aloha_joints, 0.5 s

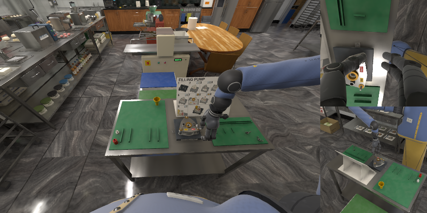R joints 108 56 -120 141 -73 -5 -9, 486 -285 105, 0 1 -100, -100 0 0, 49, tips 0 -38 177, 15 33 178, -15 33 178. Torso joints 782. Base. Camera 135 -11 718, 68 -2 -73, -3 -100 -1
[1.879, 0.974, -2.088, 2.453, -1.270, -0.093, -0.154, 0.32, 0.000, -0.038, 0.177, 0.015, 0.033, 0.178, -0.015, 0.033, 0.178, 0.782, 0.000, 0.000, 0.000]

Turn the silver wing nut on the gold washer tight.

[1.868, 0.887, -2.078, 2.468, -1.255, -0.098, -0.061, 0.29, 0.000, -0.033, 0.177, 0.015, 0.034, 0.178, -0.015, 0.033, 0.178, 0.782, 0.000, 0.000, -0.001]
